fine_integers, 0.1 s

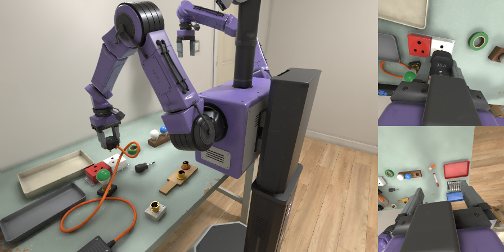R 518 -276 405, 0 0 -100, 0 -100 0, 94. L 457 289 123, 1 0 -100, -3 -100 0, 47. Base. Camera -228 617 511, 58 -69 -43, -78 -63 -3
51819,-27604,40472,31412,-7,-1,9400,45692,28855,12307,31381,-524,89,4713,0,0,0

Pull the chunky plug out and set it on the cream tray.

51869,-27603,40456,31412,-6,0,9400,45429,29195,12995,31353,-308,13,3747,1,0,-1
